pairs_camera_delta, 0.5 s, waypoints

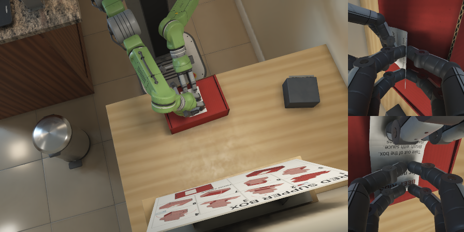R 90 -39 1214, 50 6 87, 76 -50 -41, 0, tips 18 -6 145, 18 10 147, -18 10 147, -18 -8 146. L 65 -102 1226, 30 87 39, -14 -36 92, 0, tips 18 5 144, 18 -5 146, -18 -5 145, -18 5 145. Base. Camera 1253, -8 -29 -95

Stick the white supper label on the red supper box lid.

R: position x=+1 y=+3 z=+15 rotation rx=+0.1 ry=+0.0 rz=+0.0 grip=+8 thumb thumb_x=+0 thumb_y=-9 thumb_z=+4 index index_x=+0 index_y=+0 index_z=+0 middle middle_x=+0 middle_y=+0 middle_z=+0 ring ring_x=+0 ring_y=-5 ring_z=+2 | L: position x=-1 y=-1 z=-1 rotation rx=-0.2 ry=-0.1 rz=+0.1 thumb thumb_x=+0 thumb_y=-25 thumb_z=-16 index index_x=+0 index_y=+41 index_z=-33 middle middle_x=+0 middle_y=+41 middle_z=-33 ring ring_x=+0 ring_y=-38 ring_z=-29 | base forward=+0 left=+0 turn_left=+0.0
